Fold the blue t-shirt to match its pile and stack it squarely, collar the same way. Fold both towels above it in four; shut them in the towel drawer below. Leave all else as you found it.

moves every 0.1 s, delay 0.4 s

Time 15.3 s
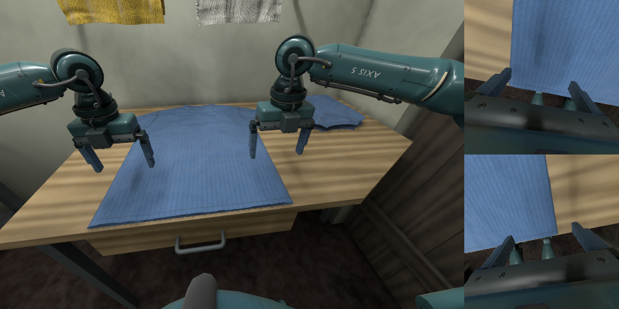C538 R527566338500600500599500513110e594521307 L434570329499600500599501514110e383524275 E492538

L500501500
hold
hold
hold
L500500500
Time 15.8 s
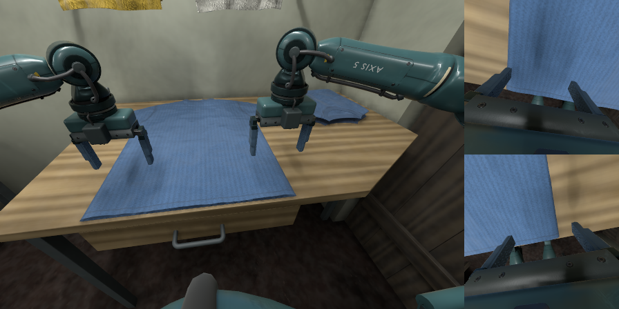C538 R527564338500600500599500513110e594522306 L434568329499600500599501514110e384524275 E492538

B502500506
B505501517
B510502530
B514502542
B517503552
B519504561
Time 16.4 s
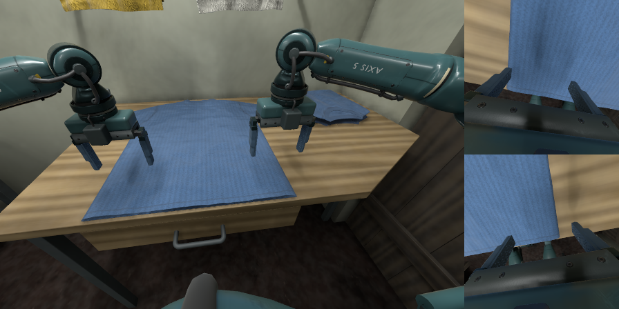C538 R527565338500600500599500513110e594522306 L434568329499600500599501514110e384525276 E492538

B522505569
B524505575
B525505578
B525505579
B525505578
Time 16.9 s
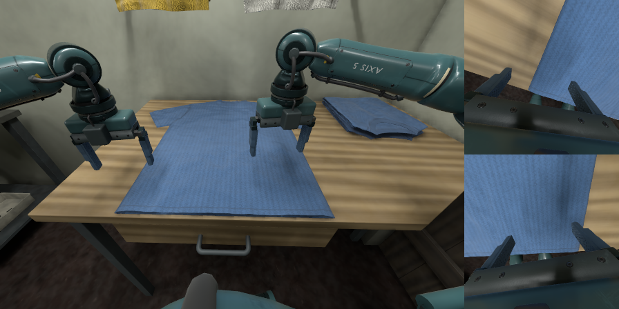C538 R527565338500600500599500513110e596522303 L434568329499600500599501514110e385525277 E492538

B524505576
B522505572
B520504565
B518504556
B515503546
